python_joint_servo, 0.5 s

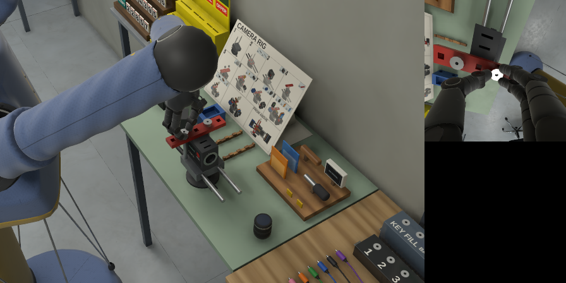R joints 127 19 -116 127 -59 21 -19, 557 6 205, 0 0 -100, -82 -57 0, 13, tips 0 -18 175, 15 17 177, -15 17 178. Torso joints 628. Base. Camera 406 -1204 1342, 14 70 -70, 98 -20 -1
arm.servo_j([2.221, 0.325, -2.019, 2.214, -1.033, 0.365, -0.332])
arm.gripper.move(0.013)
arm.move_thumb(0.000, -0.018, 0.175)
arm.move_index(0.015, 0.017, 0.177)
arm.move_middle(-0.015, 0.017, 0.178)
torso.move(0.628)
base.move(0.000, 0.000, 0.000)

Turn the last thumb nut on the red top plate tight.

arm.servo_j([2.177, 0.347, -1.965, 2.213, -1.102, 0.352, 0.647])
arm.gripper.move(0.000)
arm.move_thumb(0.000, 0.007, 0.163)
arm.move_index(0.015, -0.002, 0.170)
arm.move_middle(-0.015, -0.002, 0.170)
